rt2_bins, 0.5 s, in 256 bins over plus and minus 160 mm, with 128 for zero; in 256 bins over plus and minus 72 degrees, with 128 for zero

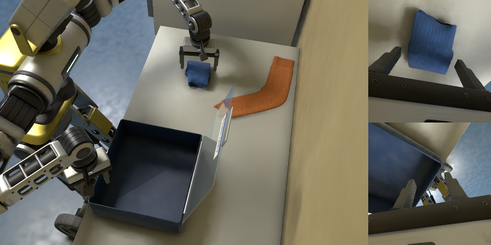R 290 -300 994, 0 0 -100, -71 -71 0, 58. L 428 294 888, 0 0 -100, -98 -18 0, 110. Base. Camera 654 -687 1953, -16 55 -82, 96 28 0

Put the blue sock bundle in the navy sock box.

0 128 128 128 128 128 128 120 128 126 105 128 128 128 88 128 128 128
